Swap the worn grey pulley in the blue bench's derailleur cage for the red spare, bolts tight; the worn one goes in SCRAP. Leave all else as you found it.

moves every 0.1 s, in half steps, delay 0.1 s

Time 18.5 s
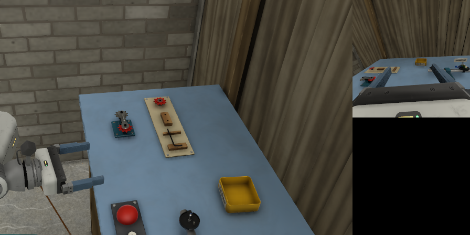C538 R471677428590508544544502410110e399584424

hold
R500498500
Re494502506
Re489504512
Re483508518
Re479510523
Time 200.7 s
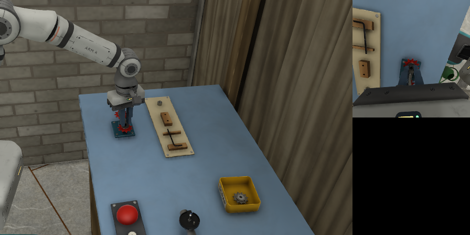C538 R481714511500600500421501438012e406613475

R500500500500376500500
R500504500500382500500
R498506501500406500500
R498508501500436500500
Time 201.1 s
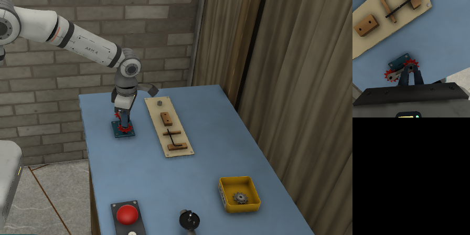C538 R481715511500600500494500400012e406613475

R500506500500466500500
R500504500500488500488
hold
hold
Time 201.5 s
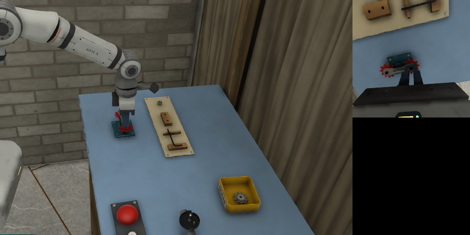C538 R481716511499600500516500401008e406614476

R500500500
R500500500500508500500
R500500500500550500500
R500500500500594500500
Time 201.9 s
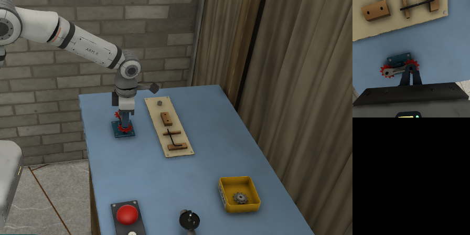C538 R481716511499600500511500401007e406614476

R500500500500618500500
R500500500500622500500
R500500500500624500500
R499500498500624500500
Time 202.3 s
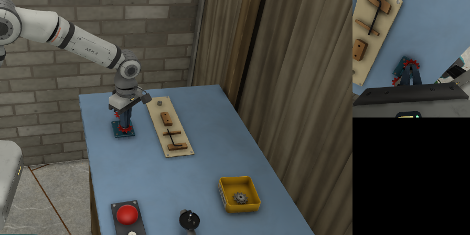C538 R481716511500600500434500425007e406614476

R499500498500624500500
R499502498501624502500
R499502498501622502500
R499500498501622502500
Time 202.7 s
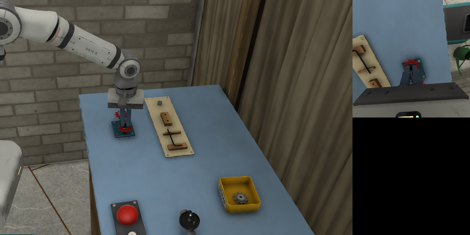C538 R481716511501600500400501504007e406613476

R499502498499624503500
R499502498501624502500
R499502498501624502500
R499502498501624502500
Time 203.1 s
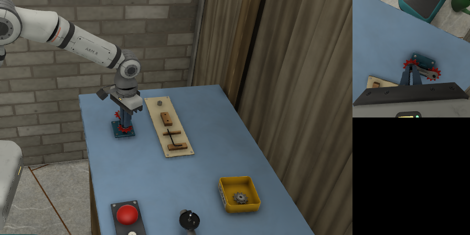C538 R481716511501600500440501580007e406614476

R497502499499624503500
R497502499499622503500
R497502499501622502500
R497502499501624502500
